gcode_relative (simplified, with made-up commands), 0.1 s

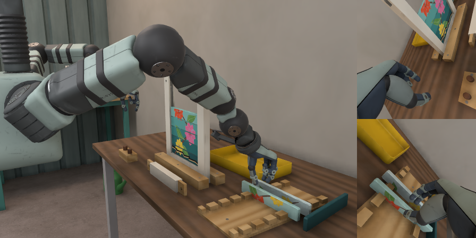R 591 -331 81, 3 1 -100, 100 -6 3, 21, tips 12 22 105, 20 56 106, 5 56 105, -9 34 51. L 463 293 198, -1 1 -100, -87 50 1, 18, tips 13 -18 104, 13 -61 105, 5 -36 62, -8 -34 55. Base. Camera 21 -910 422, 47 86 -21, 87 -49 -3

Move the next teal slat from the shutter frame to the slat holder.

T1 G91 G1 X-13.9 Y15.5 Z9.9 A-0.1 B-0.1 C0.5 S21.7
T2 G91 G1 X0.0 Y0.0 Z0.0 A0.0 B0.0 C0.0 S18.4
